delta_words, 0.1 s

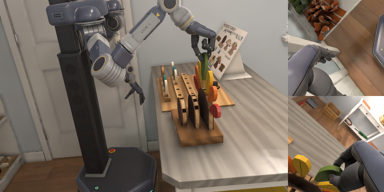R 195 259 899, 5 100 -4, 100 -5 7, 1, tips 16 34 124, 17 55 126, 6 45 63, -10 43 56, -22 42 51. L -154 748 1670, -42 91 6, -90 -42 12, 96, tips 15 12 123, 21 -106 124, 4 -106 125, -13 -107 122, -28 -104 102. Base. Camera 1310, -4 40 92, 99 11 0

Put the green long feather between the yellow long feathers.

R down 1 cw 3 tipright 1 close 1t501513495i501486495m500500500r500500500l501500500 B500500500
